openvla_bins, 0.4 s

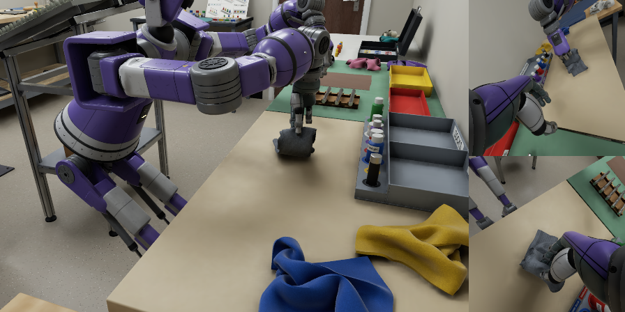R 164 -64 983, -5 100 -9, 8 9 99, 7, tips 15 35 125, 24 56 126, 7 57 125, -10 41 64. L 258 -270 1219, 0 89 45, -27 -43 86, 42, tips 15 -18 124, 24 -75 125, 6 -76 125, -10 -40 66. Base. Camera 455, 0 -89 -45

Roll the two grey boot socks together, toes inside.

126 117 142 90 118 124 0 128 128 128 128 128 128 128 128 128 128 128 128 128 128 128 128 128 128 112 128 128 128 128 128 128 128 128 128 128 128 128 128 128 128
